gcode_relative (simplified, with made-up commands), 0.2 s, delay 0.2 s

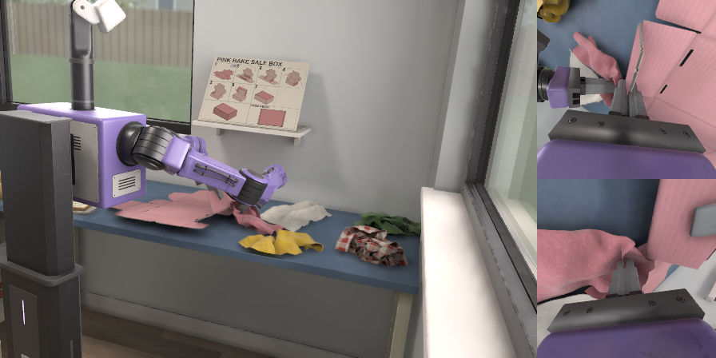R 597 -225 55, 6 66 -75, -25 73 63, 3. L 520 -167 112, 25 -41 -88, -14 88 -45, 6. Base. Camera -895 -1071 629, 87 43 -25, 46 -89 7

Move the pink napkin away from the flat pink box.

T1 G91 G1 X2.8 Y-1.3 Z-1.9 A0.0 B0.0 C0.0 S0.2
T2 G91 G1 X-0.3 Y2.8 Z-4.0 A-5.1 B-0.6 C0.0 S2.2
